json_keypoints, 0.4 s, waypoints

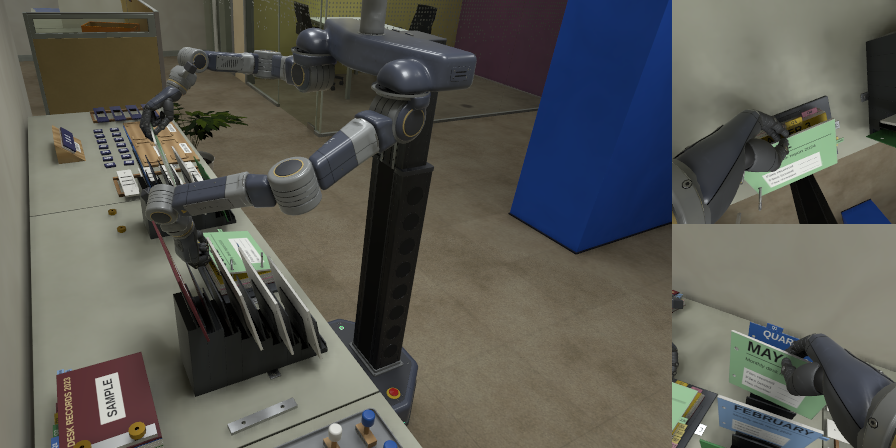R 500 -311 297, 3 37 -93, 100 -6 1, 0, tips 22 66 108, 21 77 126, 3 75 127, -10 38 58, -21 38 54. L 468 -5 106, -83 -39 -40, -43 1 90, 9, tips 20 -61 114, 23 -84 127, 3 -85 127, -10 -38 58, -21 -37 55. Base. Camera 742 1070 795, -45 -74 -49, -87 48 6
{"right": {"points": [495.6, -356.1, 408.3, 489.7, -310.6, 296.9, 509.7, -311.9, 297.2], "thumb": [21.9, 66.5, 108.3], "index": [21.0, 77.4, 126.2], "middle": [2.7, 74.6, 126.8], "ring": [-9.9, 37.6, 58.3], "little": [-21.1, 37.6, 54.5]}, "left": {"points": [568.1, 41.3, 154.1, 462.0, -5.1, 119.4, 474.7, -5.3, 93.1], "thumb": [20.0, -60.5, 114.0], "index": [22.6, -84.1, 127.3], "middle": [3.1, -85.5, 126.7], "ring": [-10.0, -37.9, 58.1], "little": [-20.9, -37.4, 54.8]}, "base": [0.0, 0.0, 0.000]}

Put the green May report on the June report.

{"right": {"points": [514.6, -304.0, 468.3, 490.8, -257.9, 359.6, 510.6, -259.0, 356.7], "thumb": [24.7, 80.8, 94.5], "index": [20.7, 61.3, 123.4], "middle": [3.2, 62.5, 122.9], "ring": [-10.3, 37.7, 58.4], "little": [-20.4, 37.8, 54.4]}, "left": {"points": [575.7, 47.9, 204.1, 478.8, 1.2, 148.9, 497.1, 0.8, 125.1], "thumb": [19.0, -58.6, 116.0], "index": [22.5, -83.0, 127.3], "middle": [4.1, -85.8, 125.7], "ring": [-10.2, -37.8, 58.2], "little": [-20.3, -37.5, 54.7]}}
